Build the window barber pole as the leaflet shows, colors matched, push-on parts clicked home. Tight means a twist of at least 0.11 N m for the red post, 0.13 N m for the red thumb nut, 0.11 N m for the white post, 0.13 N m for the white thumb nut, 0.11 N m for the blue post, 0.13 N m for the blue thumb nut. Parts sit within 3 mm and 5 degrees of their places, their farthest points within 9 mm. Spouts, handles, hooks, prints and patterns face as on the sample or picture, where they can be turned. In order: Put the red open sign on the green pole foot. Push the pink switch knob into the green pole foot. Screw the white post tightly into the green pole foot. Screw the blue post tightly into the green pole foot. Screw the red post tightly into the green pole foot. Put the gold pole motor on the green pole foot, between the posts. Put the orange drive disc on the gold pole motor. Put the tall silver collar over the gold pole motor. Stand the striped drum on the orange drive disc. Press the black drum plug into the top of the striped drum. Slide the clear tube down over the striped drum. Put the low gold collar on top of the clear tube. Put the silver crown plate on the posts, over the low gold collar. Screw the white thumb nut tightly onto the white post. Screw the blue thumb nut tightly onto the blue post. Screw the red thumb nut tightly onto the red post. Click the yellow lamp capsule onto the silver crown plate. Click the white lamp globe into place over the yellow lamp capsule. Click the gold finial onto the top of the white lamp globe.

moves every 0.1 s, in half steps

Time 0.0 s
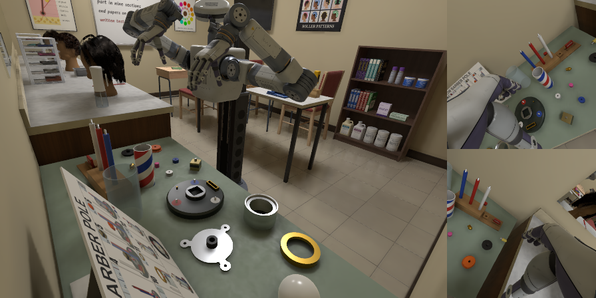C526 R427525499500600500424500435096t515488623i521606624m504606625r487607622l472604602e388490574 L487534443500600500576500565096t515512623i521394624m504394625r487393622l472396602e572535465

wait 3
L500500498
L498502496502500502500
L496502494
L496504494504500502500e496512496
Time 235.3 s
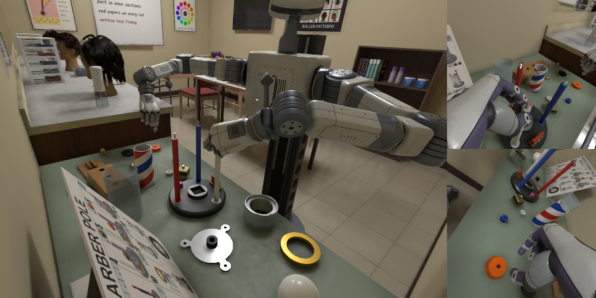C526 R429590481493600497546500411015t515525624i516568625m506543574r490540566l478539559e450533576 L501563389483571568597501524008t518466624i524444625m505443624r490458556l478458551e614543365

L500498500502516498500
L500498500502512498500
L500498500502510500500
L502498500502510498500
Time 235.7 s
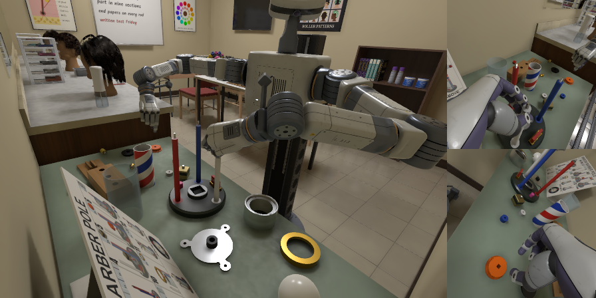C526 R429590481493600497546500411015t515525624i516568625m506543574r490540566l478539559e450533576 L500563389488571570599501516008t519466624i524444625m505444623r490457556l478458551e611545365

L502498500500510498500t505444457i494529483m499524486
L502498500500512498500
L502498500502512498500
L502498500502512498500
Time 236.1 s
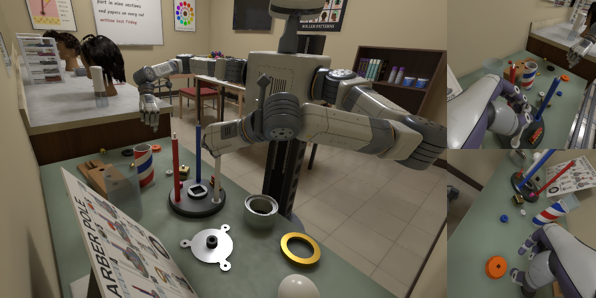C526 R429590481493600497546500411015t515525624i516568625m506543574r490540566l478539559e450533576 L500563389493571570600501509008t519466624i523444625m505444623r490457556l478458551e608545365

L502500500500500500500
hold
Lm499523487
hold
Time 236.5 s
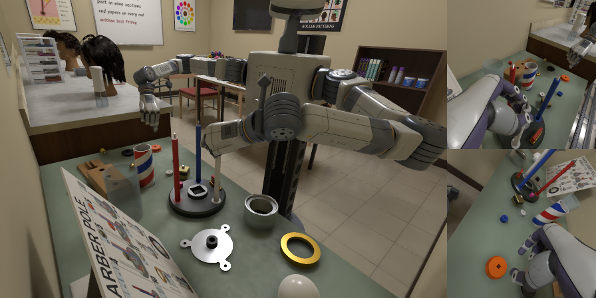C526 R429590481493600497546500411015t515525624i516568625m506543574r490540566l478539559e450533576 L500563389492572569600502509008t519466624i523444625m506444623r490457556l478458551e609546365

hold
Lt503446462i495527486m499521489
Lt498472489i498513495m500510496
Lt500501500i500499500m500499500
Lt500503500i500498500m500498500
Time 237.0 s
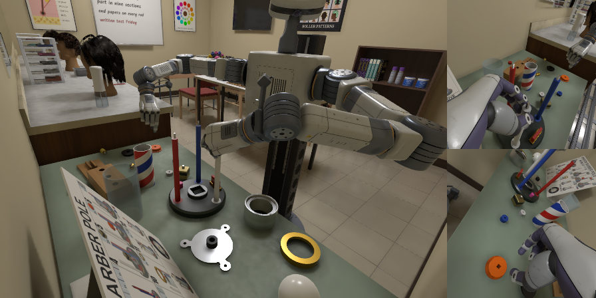C526 R429590481493600497546500411015t515525624i516568625m506543574r490540566l478539559e450533576 L500563389492571570600502509010t519468625i524442626m506443623r490457556l478458551e609546365

Lt500504499i499496499m500495500
Lt499511499i500490499m500487501r500502502l500501501
Lt497508500i500488500m500486502r500501504l501502505
Lt497504500i500492500m500494501r500503505l500501503
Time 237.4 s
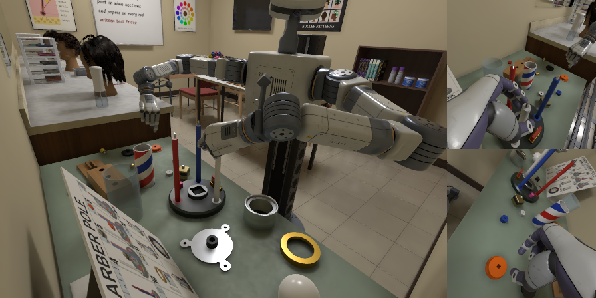C526 R429590481493600497546500411015t515525624i516568625m506543574r490540566l478539559e450533576 L501563388493571570600501509029t518476624i524433625m506432624r490459558l478459552e609546365

Lt497499500i500498500m501500501r500501506l501502505
Ll501501504
Lr500499503l501501504
Lr500500502
Lr500500502l500500502
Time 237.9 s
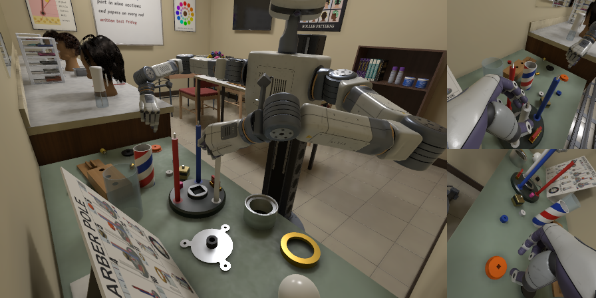C526 R429590481493600497546500411015t515525624i516568625m506543574r490540566l478539559e450533576 L501563388493571570600501509029t515475624i524431625m507432625r490459565l479461559e608546365

hold
L500494500
L500474500
L500450500500498500500
L500426500500496500500
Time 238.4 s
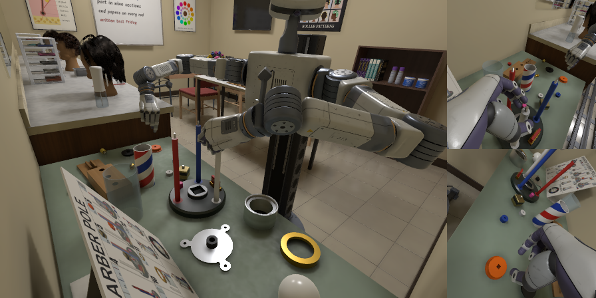C526 R429590481493600497546500411015t515525624i516568625m506543574r490540566l478539559e450533576 L501559388493571570600501509029t515475624i524431625m507432625r490460566l478461560e608544364

L490420500500490500500
L462442499500478500500
L434472496502468498500e468464495
Re500500500 L416492496502462498500e458468497
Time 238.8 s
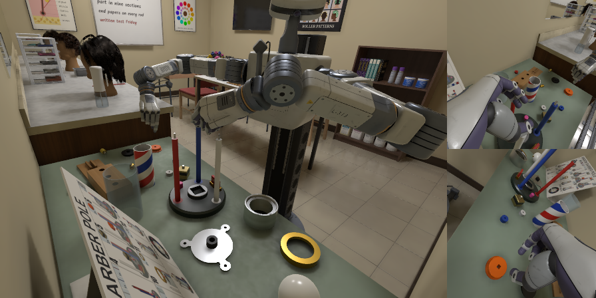C526 R429590481493600497546501411015t515525624i516568625m506543574r490540566l478539559e450534576 L494547388484571569597501522029t515475624i524431625m507432625r490460566l478461560e604537364

L412498496500462498500
L416498498500464500500
L428506498500470500500
L450512497500478500500
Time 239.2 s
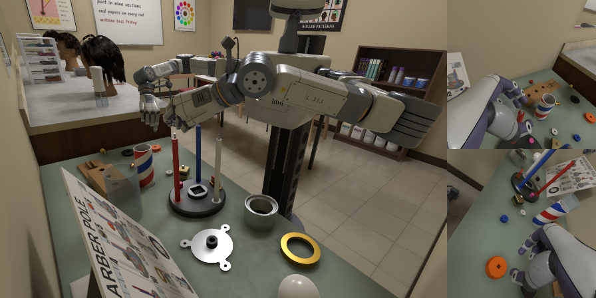C526 R429590481493600497546500411015t515525624i516568625m506543574r490540566l478539559e450533576 L476546387468571563589499545029t515475624i524431625m507432625r490460566l478461560e594532364

L474518499500488500500
L492514498
hold
L500500500
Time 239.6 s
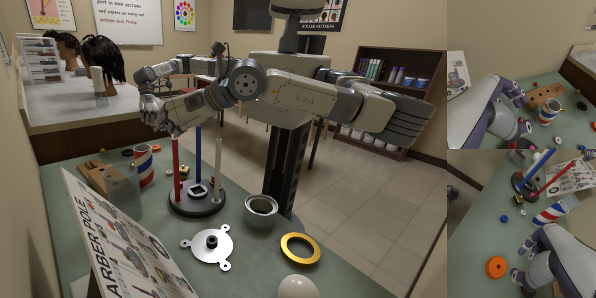C526 R429590481493600497546500411015t515525624i516568625m506543574r490540566l478539559e450533576 L473549387465571561587499550029t515475624i524431625m507432625r490460566l478461560e592532364

hold
hold
L500514500
L498534500500498500500
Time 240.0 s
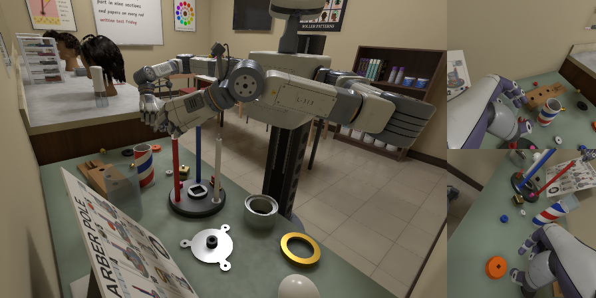C526 R429590481493600497546500411015t515525624i516568625m506543574r490540566l478539559e450533576 L473550387465571561587500550029t515475624i524431625m507432625r490460566l478461560e592533364

L498550500
L498554500
L500550500e506518500
L500542500e506512500
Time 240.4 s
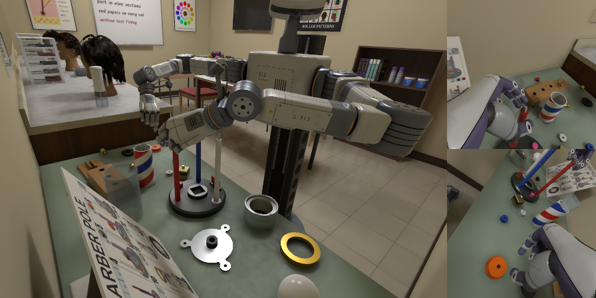C526 R429590481493600497546500411015t515525624i516568625m506543574r490540566l478539559e450533576 L472561387465571561586499551029t515475624i524431625m507432625r490460566l478461560e593537364

L500526500
hold
hold
hold
Lt500496500i500503500m500505500
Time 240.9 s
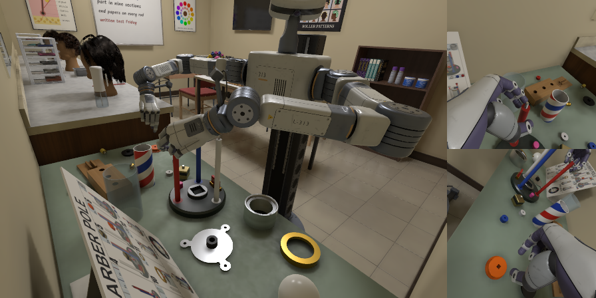C526 R429590481493600497546500411015t515525624i516568625m506543574r490540566l478539559e450533576 L472563387465571561586499551029t515475624i524431625m507432625r490460566l478461560e593538364

hold
Lt500496500m500505500
Lt500496500i500503500m500505500
Lm500505500
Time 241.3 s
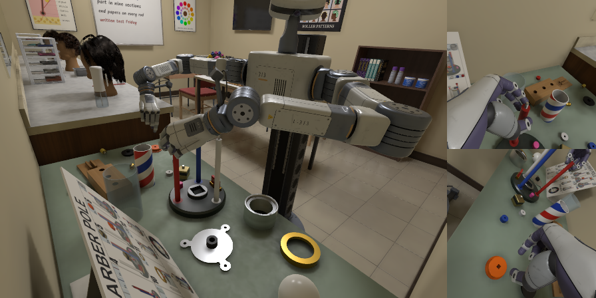C526 R429590481493600497546500411015t515525624i516568625m506543574r490540566l478539559e450533576 L472563387465571561586499551018t515470624i524435625m507439625r490460566l478461560e593538364

Lt500497500i500503500m500505500
Lt500497501i500503501m500501500
Lt499496500i500503500
Lt499500500i500504500
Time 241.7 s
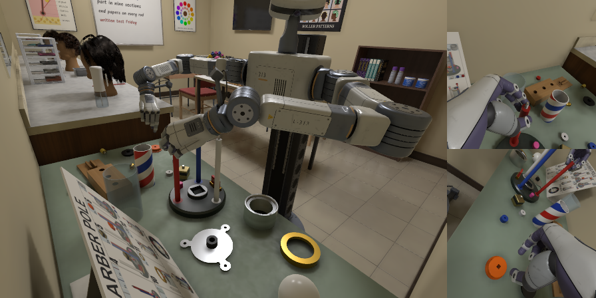C526 R429590481493600497546500411015t515525624i516568625m506543574r490540566l478539559e450533576 L472563387465571561586499551014t515467625i524439625m507439626r490460566l478461560e593538364

Li500505500
hold
hold
Lt502482494i499507497m499509496r500500499l501500499
L502500500t505461480i496518491m498520489r500500497l501500497
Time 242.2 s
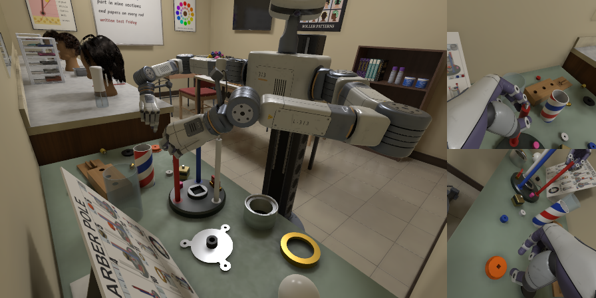C526 R429590481493600497546500411015t515525624i516568625m506543574r490540566l478539559e450533576 L472563387465571561586499551011t515467624i524442626m506440625r490460566l479461560e593538364

Lt508450467i495526486m498526484
Lr500500497l501500497
Lt508450465i496527485m495526484r500500497l501500497
Lt510449462i495528484m497529482
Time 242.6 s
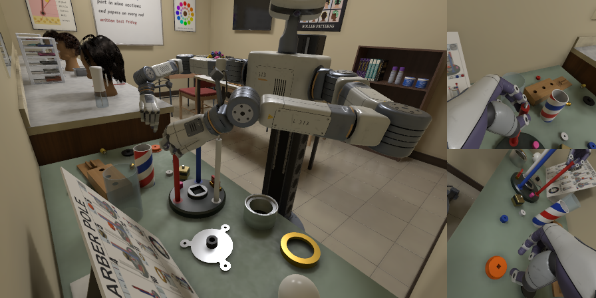C526 R429590481493600497546500411015t515525624i516568625m506543574r490540566l478539559e450533576 L472563387465571561586500551007t515464623i523443625m506441625r490460562l479461556e593538364

Lr500500497l500500498
Ll500500498
Lr500499497l500500498
hold
L500500496502508500500r500499498l500499498
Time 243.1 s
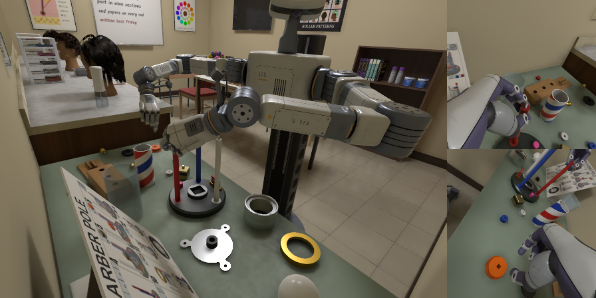C526 R429590481493600497546500411015t515525624i516568625m506543574r490540566l478539559e450533576 L472563387465571561586500551007t515464623i524443625m506441625r490459558l479461553e593538364

L498500496502518500500
L496500496500526500500
L496500496500528500500t509449462r499499499l500499499
L496500496502530500500
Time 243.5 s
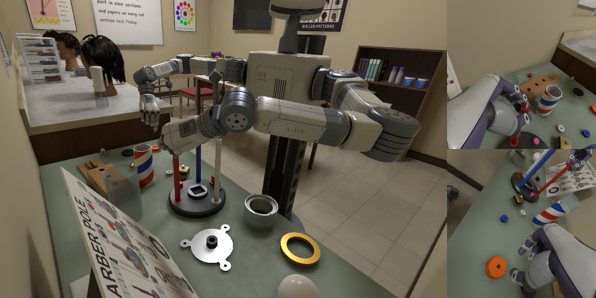C526 R429590481493600497546500411015t515525624i516568625m506543574r490540566l478539559e450533576 L472563387474571565593500537007t517464623i524443625m506442624r490459557l478460551e589541365

L498498498502530500500
L498498498502530500500t507448461m498527483r500499499l500499500
L498498498502530500500
L498498498502530500500
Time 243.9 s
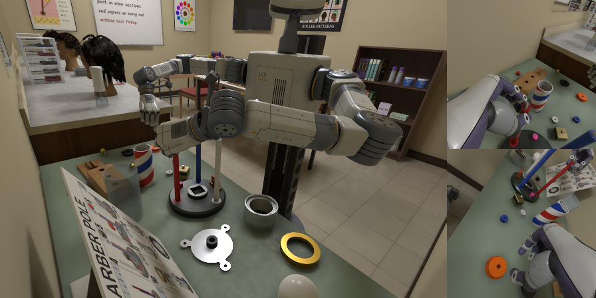C526 R429590481493600497546500411015t515525624i516568625m506543574r490540566l478539559e450533576 L472563387487571570598500518007t517465624i524444625m506442624r490457556l478458551e583545366

L498498498502530498500
L498498498500524498500
L498498498500518498500
L500498498500512500500
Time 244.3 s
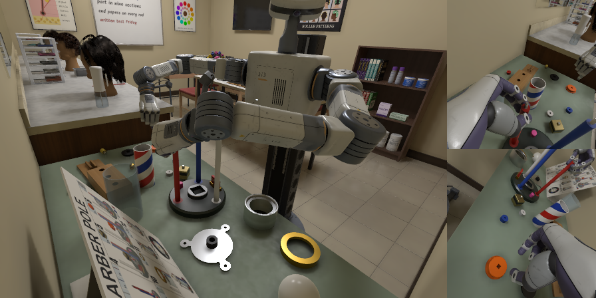C526 R429590481493600497546500411015t515525624i516568625m506543574r490540566l478539559e450533576 L472563387499571571600500501007t517465624i524444624m506442624r490457556l478458551e575545368

L500500500500498500500
hold
Lm498526485
L500500498
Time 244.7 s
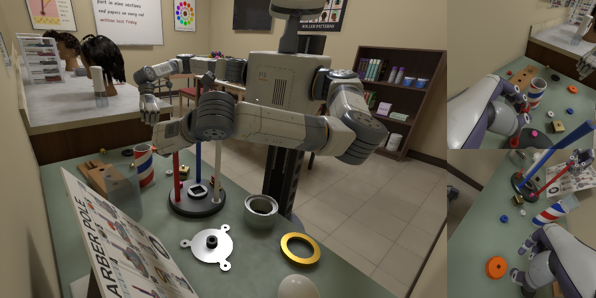C526 R429590481493600497546500411015t515525624i516568625m506543574r490540566l478539559e450533576 L472563387497571570600501503007t517465624i524444624m506442624r490457556l478458551e576546368

hold
Lt504451467i495522488m498522487
Lt500477491i498510496m499510496
Lt500501500i500499500m500499500
Lt500503500i499497500m500497500
Lt500504499i500496500m500495500
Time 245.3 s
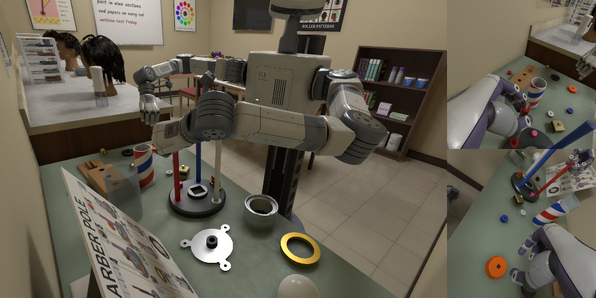C526 R429590481493600497546500411015t515525624i516568625m506543574r490540566l478539559e450533576 L472563387498571571600500503013t517468624i524441625m506440624r490457556l478458551e576545368

Lt499510500i500490500m500489501r500500503l501501503
Lt498509500i500489500m500490501r500501504l500501503
Lt498505501i500494501m500495501r500502507l501502506
Lt499500500l500501504
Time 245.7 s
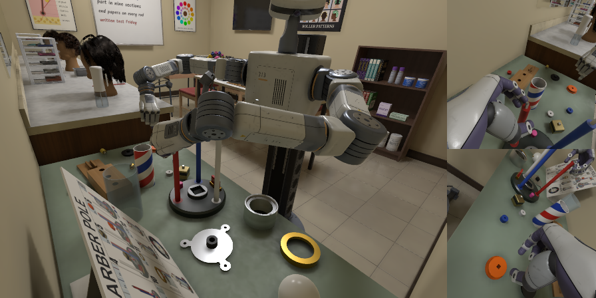C526 R429590481493600497546500411015t515525624i516568625m506543574r490540566l478539559e450533576 L472563387498571571600500503031t516476624i524431625m506431625r490459562l478460556e576545368

Lr500500503l500500503
Lr500500502l500500502
Lr500500502
hold
Lr500500502l501500501
L500492500
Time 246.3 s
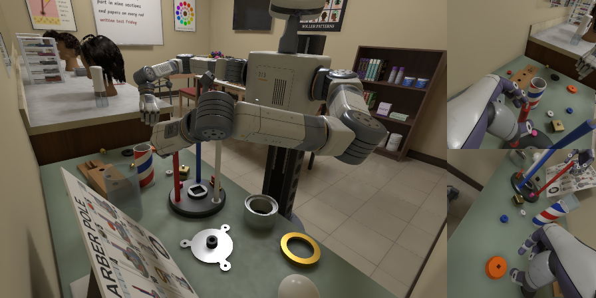C526 R429590481493600497546500411015t515525624i516568625m506543574r490540566l478539559e450533576 L472563387498571571600500503029t516475624i524432626m506431625r490459566l479460559e576545368

L500472500
L500448500498502500500l500501501
L500430502492502502500
L500428504482504504500
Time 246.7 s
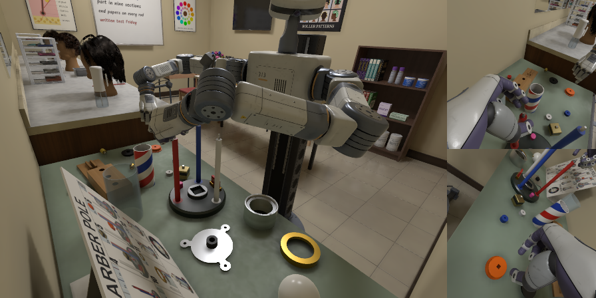C526 R429590481493600497546500411015t515525624i516568625m506543574r490540566l478539559e450533576 L472553387498573568600501502029t516475624i524432626m506431625r490459566l478461560e575541368

L502446510472506505500
L506468516466506505500e508452494
L509484522462506505500
L511490524462506507500
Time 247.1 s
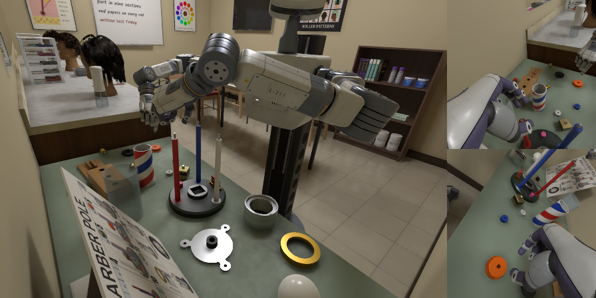C526 R429590481493600497546500411015t515525624i516568625m506543574r490540566l478539559e450533576 L473547390498588548600505497029t516475624i524432626m506431625r490459566l478461560e576531367

L511494526462508507500
L513496528462508507500
L513496530462508505500
L513496532462508505500
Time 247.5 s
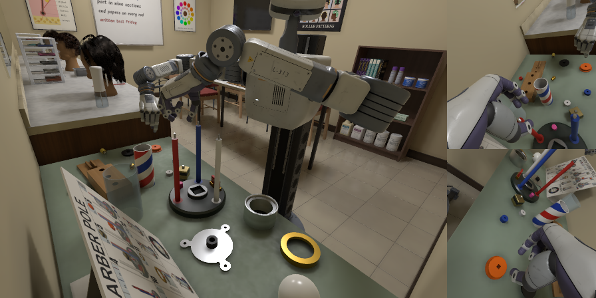C526 R429590481493600497546500411015t515525624i516568625m506543574r490540566l478539559e450533576 L476546394496597523599507489029t516475624i524432626m506431625r490459566l478461560e579526366

L513496532462508507500
L513498530464506507500
L515500530464506505500
L515498532462508505500
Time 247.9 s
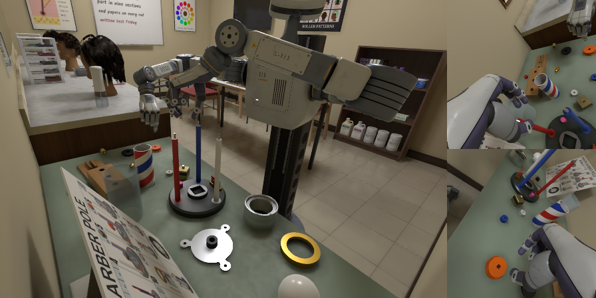C526 R429590481493600497546500411015t515525624i516568625m506543574r490540566l478539559e450533576 L478546400492600497598508483029t516475624i524432626m506431625r490459566l478461560e580520367

L513500532462508505500e500464506
L513500532462508507500
L515502532462508507500
L515502532462508507500
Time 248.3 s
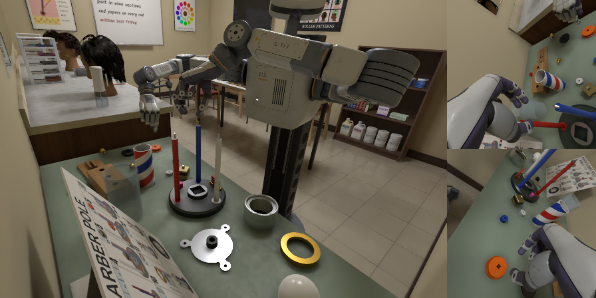C526 R429590481493600497546500411015t515525624i516568625m506543574r490540566l478539559e450533576 L481546405486595471597507475029t516475624i524432626m506431625r490459566l478461560e580514368

L513502532462506505500
L513502532462506505500
L515502532462508505500
L515504530464508507500
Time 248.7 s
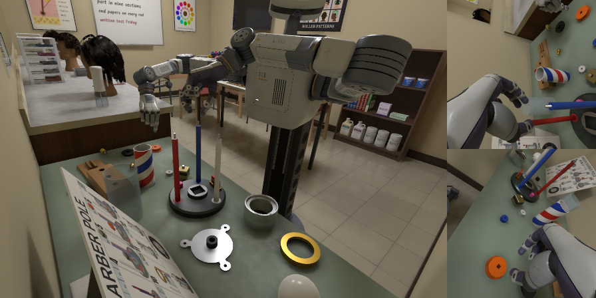C526 R429590481493600497546500411015t515525624i516568625m506543574r490540566l478539559e450533576 L484546411480583448595503469029t516475624i524432626m506431625r490459566l478461560e576508371

L513504526466506505500e478472517
L511508524472504503500e476476517
L508514516480504503500e482488511
L504518510490502502500
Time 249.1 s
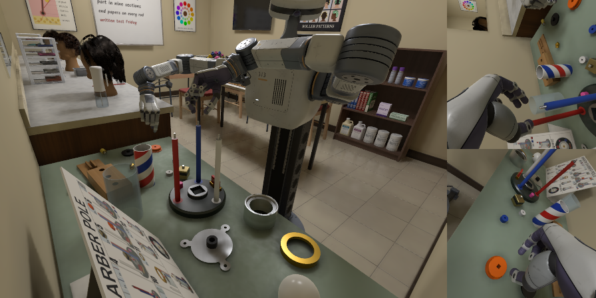C526 R429590481493600497546500411015t515525624i516568625m506543574r490540566l478539559e450533576 L485548415476572434594500466029t516475624i524432626m506431625r490459566l478461560e572504373

hold
hold
hold
L498520500
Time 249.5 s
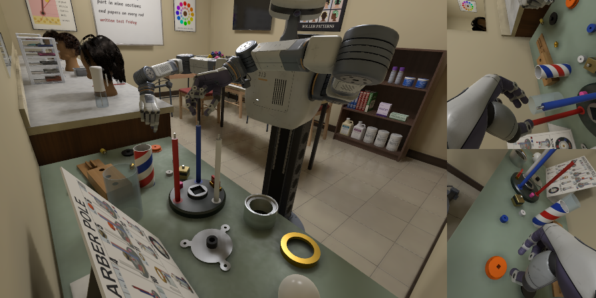C526 R429590481493600497546500411015t515525624i516568625m506543574r490540566l478539559e450533576 L486549415476571434594500466029t516475624i524432626m506431625r490459566l478461560e571504374

L496542500498500500500
L496556502
L496554502
L500548500
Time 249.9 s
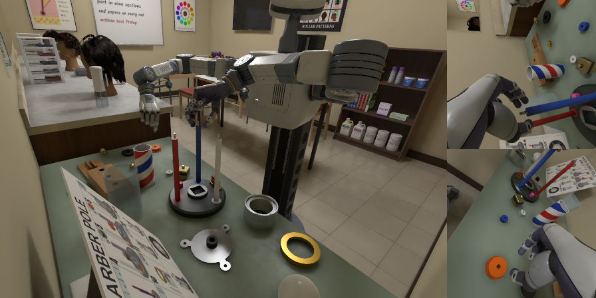C526 R429590481493600497546500411015t515525624i516568625m506543574r490540566l478539559e450533576 L485559415476571434594500466029t516475624i524432626m506431625r490459566l478461560e568510373

L500538500
L500524500
hold
L500500500
hold
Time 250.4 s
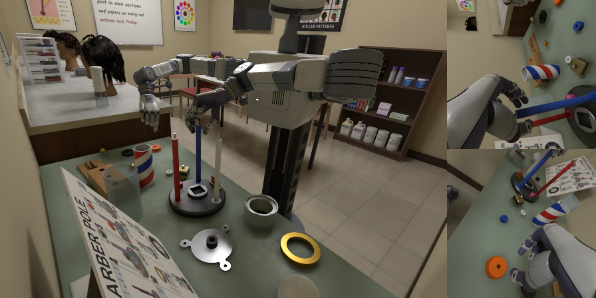C526 R429590481493600497546500411015t515525624i516568625m506543574r490540566l478539559e450533576 L485563415476571433594500466029t516475624i524432626m506431625r490459566l478461560e567514372

hold
Lt499496500i500506499m500504500
hold
Li500506500m500505500
Lt500497500i500504500m500505500
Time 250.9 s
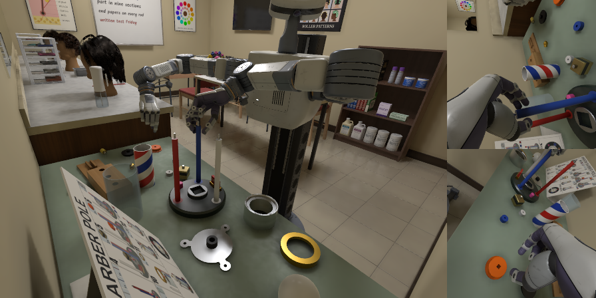C526 R429590481493600497546500411015t515525624i516568625m506543574r490540566l478539559e450533576 L485563415476571434594500466020t515472624i524438625m506435625r490459566l478461560e567513372

Lt500497500i500504500m500505500
Lt500497500i500505500m500505500
Lt500497500i500504500m500505500
Lt500497500i499499500m500505500
